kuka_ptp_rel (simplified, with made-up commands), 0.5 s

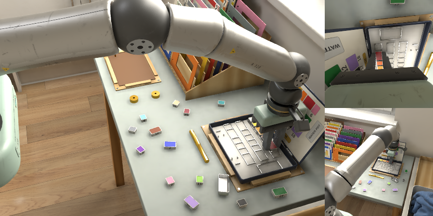R joints 20 72 24 56 -28 56 -87, 718 -112 25, 2 0 -100, -100 -1 -2, 18. Torso joints 541. Base. Camera 265 -644 726, 23 71 -67, 95 -30 0

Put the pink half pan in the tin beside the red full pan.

PTP_REL {A1 0.12, A2 -0.92, A3 0.14, A4 0.42, A5 0.18, A6 0.51, A7 0.00}
GRIP(33.4)
